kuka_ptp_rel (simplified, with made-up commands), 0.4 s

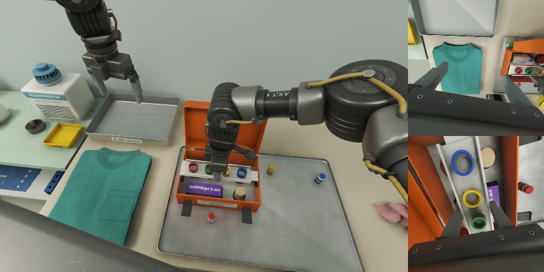R joints 92 -14 -113 80 -66 5 84, 460 84 109, 0 3 -100, -98 -19 0, 56. L joints -47 134 46 106 -71 24 143, 494 395 321, 0 0 -100, 0 -100 0, 110. Torso joints 778. Base. Camera 123 24 689, 61 19 -77, 30 -95 0

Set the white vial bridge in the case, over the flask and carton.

R: PTP_REL {A1 -1.75, A2 1.38, A3 -0.47, A4 0.60, A5 1.88, A6 -2.00, A7 -0.80}
R: GRIP(51.0)
L: PTP_REL {A1 0.04, A2 -0.11, A3 -0.03, A4 0.05, A5 0.00, A6 -0.03, A7 -0.05}
